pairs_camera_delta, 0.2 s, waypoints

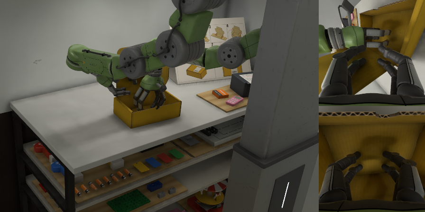R -45 11 1749, -16 90 40, -83 10 -55, 50, tips 19 -33 147, 18 33 146, -18 33 146, -18 -33 147. L -120 -80 1678, 64 35 68, -54 84 7, 28, tips 19 22 146, 18 -22 146, -18 -22 146, -18 22 146. Base. Camera 826, 8 -89 -45

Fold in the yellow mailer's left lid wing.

R: position x=+2 y=+14 z=+5 rotation rx=-1.1 ry=-0.7 rz=+0.6 grip=+4 thumb thumb_x=-2 thumb_y=-4 thumb_z=+1 index index_x=+0 index_y=+0 index_z=+0 middle middle_x=+0 middle_y=+0 middle_z=+0 ring ring_x=+0 ring_y=-6 ring_z=+2 | L: position x=-6 y=-5 z=+11 rotation rx=-0.1 ry=-0.3 rz=+0.0 grip=+1 thumb thumb_x=+0 thumb_y=+0 thumb_z=+0 index index_x=+0 index_y=+0 index_z=+0 middle middle_x=+0 middle_y=-3 middle_z=+1 ring ring_x=+0 ring_y=+0 ring_z=+0 | base forward=+0 left=+0 turn_left=+0.0
